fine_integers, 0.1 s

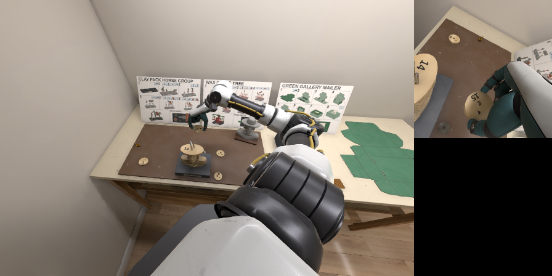R 420 -368 196, -9 14 -99, 84 54 -1, 31, tips 15 13 124, 15 74 125, 6 45 63, -10 43 56, -22 41 51. Base. Head -45 50. Camera 45 -60 694, 45 -45 -77, -71 -71 0
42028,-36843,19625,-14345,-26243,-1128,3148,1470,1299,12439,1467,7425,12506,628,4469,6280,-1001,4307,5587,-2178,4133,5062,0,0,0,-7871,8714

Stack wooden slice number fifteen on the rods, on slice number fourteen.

41403,-35296,21692,-12066,-27212,-987,1648,1516,2598,12317,1612,6314,12323,629,4421,6304,-1033,4249,5609,-2138,4134,5057,-5,8,5,-7857,8716
